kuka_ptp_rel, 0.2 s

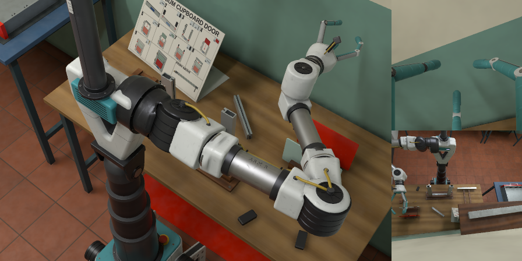R joints 60 91 -71 136 1 -43 -131, 615 -354 531, 98 4 -21, -14 -64 -76, 64, tips 0 -38 199, 33 20 199, -33 19 199. Torso joints 420. Base. Camera -551 -724 1569, 48 38 -79, 61 -79 0

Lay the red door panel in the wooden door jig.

PTP_REL {A1 0.48, A2 -0.27, A3 0.57, A4 -0.02, A5 2.99, A6 -0.37, A7 2.17}
GRIP(62.5)
SET_thumb({thumb_x 0.0, thumb_y 1.5, thumb_z -0.3})
SET_middle({middle_x 0.8, middle_y -1.0, middle_z -0.5})
